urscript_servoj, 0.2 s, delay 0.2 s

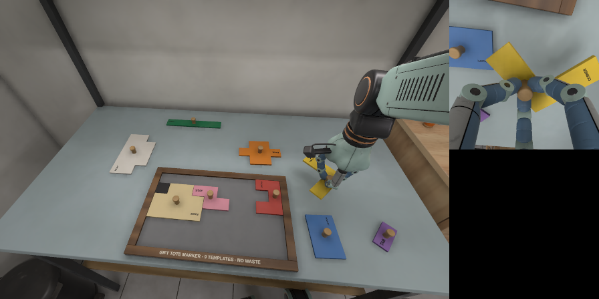R joints 22 -8 118 5 57 12, 332 -122 90, 1 -1 -100, 81 -58 1, 9, tips 0 -12 146, 12 7 146, -10 6 146. Torso joints 83. Base. Camera 81 197 528, 67 -12 -73, -17 -99 0
servoj([0.3809, -0.1427, 2.0665, 0.0943, 0.9940, 0.2023])
rq_move(239)
set_thumb([0.000, -0.012, 0.146])
set_index([0.012, 0.007, 0.146])
set_middle([-0.010, 0.006, 0.146])
set_torso([0.083])
set_base([0.000, 0.000, 0.0000])

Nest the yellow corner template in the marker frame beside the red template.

servoj([0.1476, -0.3142, 2.2521, 0.0382, 0.9684, 0.0136])
rq_move(255)
set_thumb([0.000, -0.003, 0.142])
set_index([0.000, 0.000, 0.140])
set_middle([0.002, -0.001, 0.139])
set_base([0.000, 0.000, 0.0001])
